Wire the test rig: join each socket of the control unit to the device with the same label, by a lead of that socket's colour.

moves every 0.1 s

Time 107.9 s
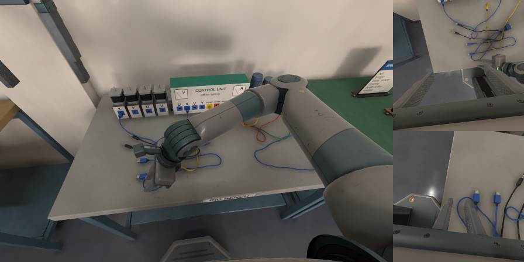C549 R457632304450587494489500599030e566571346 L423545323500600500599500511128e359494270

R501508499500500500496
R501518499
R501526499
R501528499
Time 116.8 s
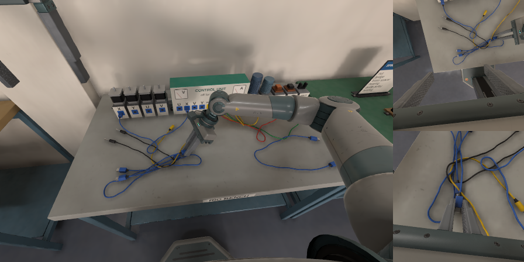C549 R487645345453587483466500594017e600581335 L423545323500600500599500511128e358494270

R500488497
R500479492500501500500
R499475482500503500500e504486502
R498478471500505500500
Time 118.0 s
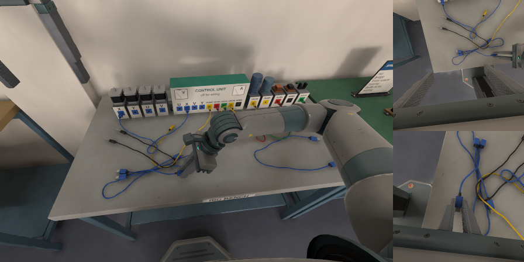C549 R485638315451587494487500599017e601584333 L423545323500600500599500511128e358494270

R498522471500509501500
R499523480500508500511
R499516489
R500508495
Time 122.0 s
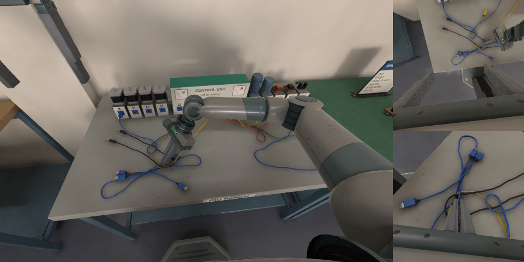C549 R465643332452583471448500586003e581585340 L423545323500600500599500511128e358494270

R478474482490502517500
R479472480494504511500e501505498
R486471480499507501500
R494476485503507495500
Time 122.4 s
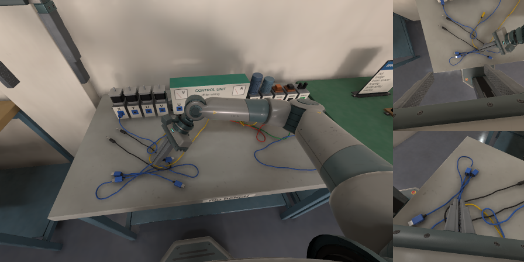C549 R459634326443576470453500588003e582587339 L423545323500600500599500511128e358494270

R499485491503505495500
R501494496
hold
hold
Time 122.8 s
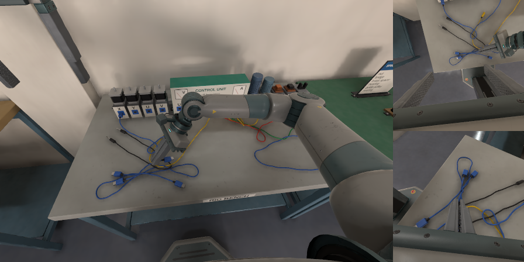C549 R459631325444579473456500590003e581582341 L423545323500600500599500511128e359494270

hold
hold
hold
R500501493501508498500
R499504486501517496500
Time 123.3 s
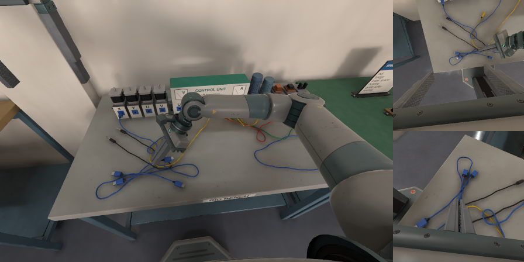C549 R459632325444579474458500591003e581582341 L423545323500600500599500511128e358494270

R498506478502527494500e491510499
R497507475502532494500e481519497
R496507474501535493500
R495508475500537493500
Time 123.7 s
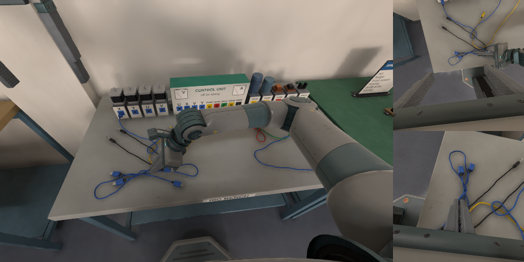C549 R457634317445584495490500600003e576587341 L423545323500600500599500511128e358494270

R496514477500535495500
R496520480500530496500
R498525485500523498500
R499525490500516499513
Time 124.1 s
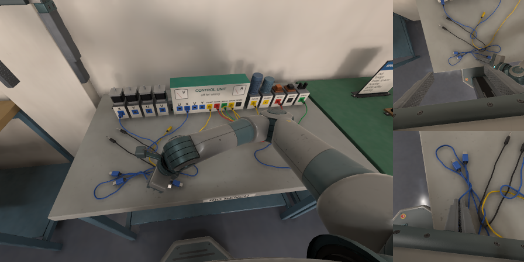C549 R456639311451586512524500597003e563598338 L423545323500600500599500511128e359494270

R500518494
R500509496500504500500
hold
R501499499
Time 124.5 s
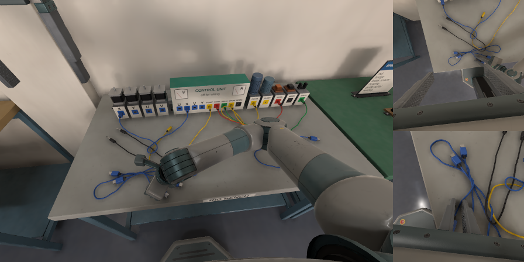C549 R455645309453587517534500594016e561603335 L423545323500600500599500511128e359494270

R501488499
R501475500e495482509
R499460502
R495453508500500500540
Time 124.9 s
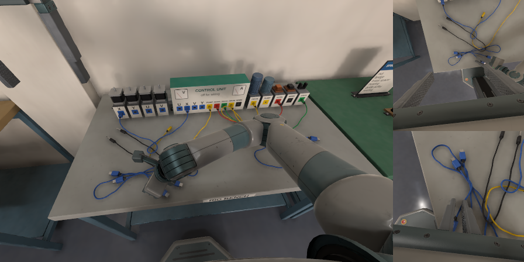C549 R455639309453587517534500594016e559598338 L423545323500600500599500511128e359494270

R485460522500502500540
R474474539500503500540
R466487553500505500524
R462493559500505500500
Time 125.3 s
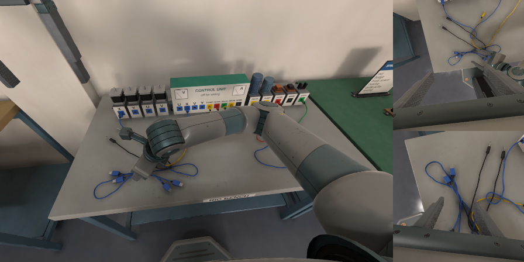C549 R448628321454587518537500593080e554590341 L423545323500600500599500511128e359494270

R461496560500505500500e480486504
R461497560501505501500e477486503
R461497560501505501500
R461497560501505501500
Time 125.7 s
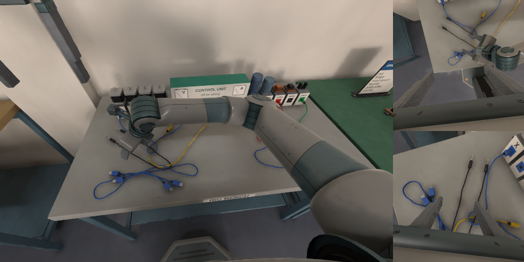C549 R435627341456587520542500591080e546585342 L423545323500600500599500511128e359494270

R461496561501505501500
R460497560501505501500
R460501560501505501500
R460505557501504501500
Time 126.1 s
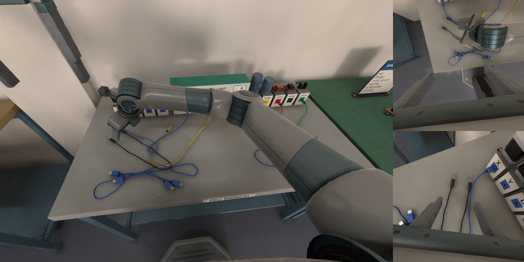C549 R421627362457587523547501588080e534580342 L423545323500600500599500511128e359494270

R465509547
R472510535
R484508520
R493504509
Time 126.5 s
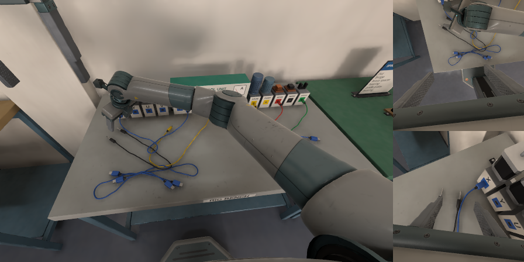C549 R411630375457587523549501587080e522578338 L424545323500600500599500511128e359494270

R499501503502501500500
hold
hold
hold
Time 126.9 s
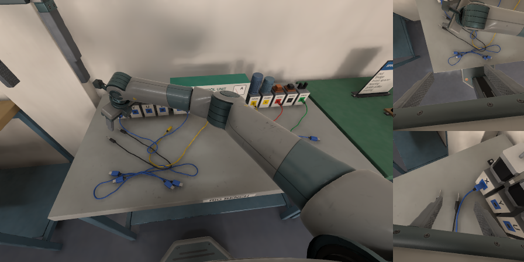C549 R410631376457587525550500587080e521579338 L424545323500600500599500511128e359494270

hold
R497508494500500501460
R494518489500500501460
R494528489500500501460
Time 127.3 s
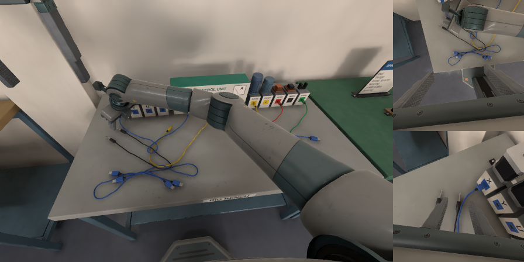C549 R409632376457587525550500587054e521580337 L424545323500600500599500511128e359494270

R498530494500500500460
R503523503
R507514509500500500524
R507505509
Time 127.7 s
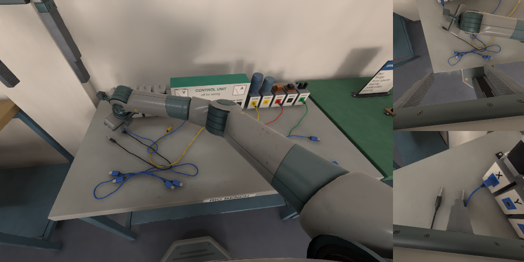C549 R409642375457587525550500587002e520585336 L424545323500600500599500511128e359494270

hold
hold
R501500500
R501506500
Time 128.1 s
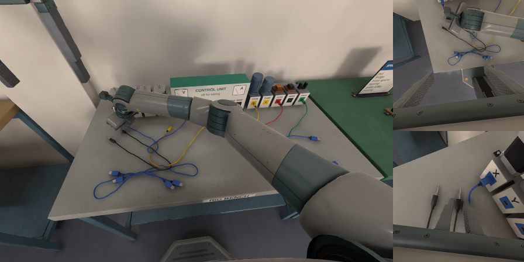C549 R409643377457587525550500587024e521585336 L424545323500600500599500511128e359494270

R501511499
R501510499
hold
R501501499
